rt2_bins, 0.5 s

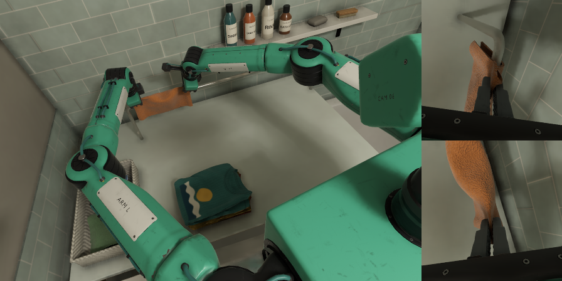R 874 72 230, 56 15 -81, 82 -25 52, 5. L 905 266 228, 51 -13 -85, 85 -8 52, 6. Base. Camera 35 250 820, 65 -19 -74, -41 -90 -13

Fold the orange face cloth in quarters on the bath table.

0 126 129 131 128 128 126 255 126 129 132 129 129 128 245 128 128 128
